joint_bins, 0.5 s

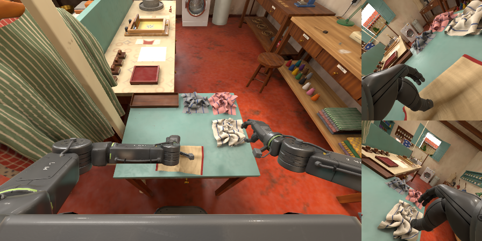R joints 10 84 -48 137 -4 -43 95, 416 -263 1002, 30 18 -94, 95 0 31, 40, tips 13 13 105, 20 65 106, 5 66 105, -8 34 55, -18 33 50. L joints 47 25 -96 104 5 -77 93, 426 19 847, 4 0 -100, -100 4 -4, 43, tips 12 -11 105, 19 -67 105, 5 -68 105, -8 -33 55, -18 -33 50. Torso joints 839. Base. Head 0 54. Camera 126 -2 1499, 58 0 -81, 0 -100 0

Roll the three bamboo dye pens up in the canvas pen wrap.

128 128 128 128 128 128 128 126 128 128 128 128 128 128 128 128 128 128 128 128 128 128 128 128 126 130 127 134 127 125 214 128 138 128 128 117 128 128 118 128 128 128 128 128 128 128 128 128 128 128 128 128
